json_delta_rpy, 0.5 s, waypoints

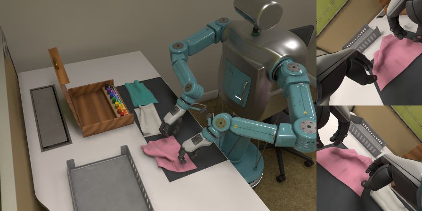R 572 110 67, 2 4 -100, 100 7 2, 27, tips 15 26 124, 21 68 125, 4 68 125. L 569 261 68, 2 -4 -100, -100 7 -2, 26, tips 15 -26 124, 21 -67 126, 4 -67 125. Base. Camera 1027 835 955, -35 -67 -65, -90 42 5

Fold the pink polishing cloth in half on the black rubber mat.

{"right": {"position": {"x": -2.9, "y": -1.9, "z": -28.6}, "rotation": {"roll": 0.1, "pitch": 0.5, "yaw": 0.0}, "grip": 0.16, "thumb": {"thumb_x": 0.1, "thumb_y": 8.5, "thumb_z": -1.3}, "index": {"index_x": 0.0, "index_y": -6.9, "index_z": -0.9}, "middle": {"middle_x": 0.0, "middle_y": -4.1, "middle_z": -0.9}}, "left": {"position": {"x": -5.8, "y": -0.4, "z": -28.9}, "rotation": {"roll": 0.1, "pitch": 0.4, "yaw": 0.0}, "grip": 0.10, "thumb": {"thumb_x": 0.6, "thumb_y": -12.0, "thumb_z": -2.6}, "index": {"index_x": -0.5, "index_y": 9.6, "index_z": -2.2}, "middle": {"middle_x": 0.4, "middle_y": 5.4, "middle_z": -1.3}}, "base": {"forward": -0.3, "left": 0.0, "turn_left": 0.0}}
